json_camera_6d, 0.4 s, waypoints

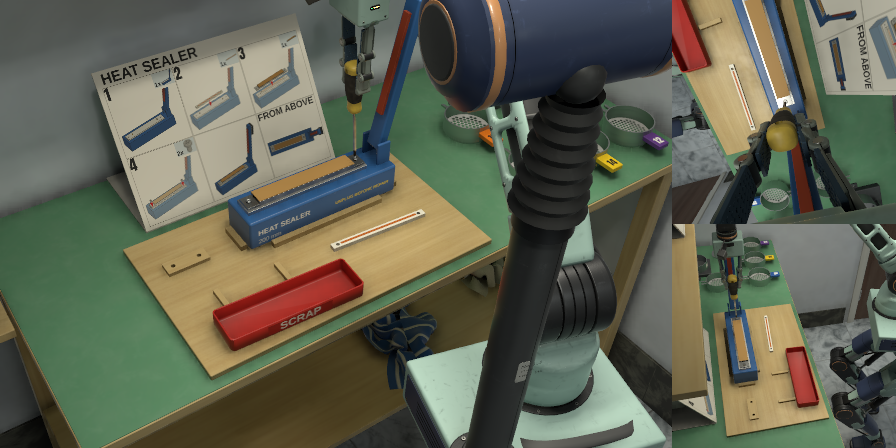R 35 -257 1465, -1 75 66, -52 -57 64, 31. Camera 1806, 2 -75 -66
{"arm": {"position": [0.035, -0.257, 1.465], "rotation": [-0.853, 0.336, -0.399, -0.521, -0.570, 0.636], "gripper": 0.031}}

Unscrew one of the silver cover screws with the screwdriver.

{"arm": {"position": [0.034, -0.259, 1.466], "rotation": [-0.920, -0.269, 0.284, 0.391, -0.607, 0.692], "gripper": 0.000}}
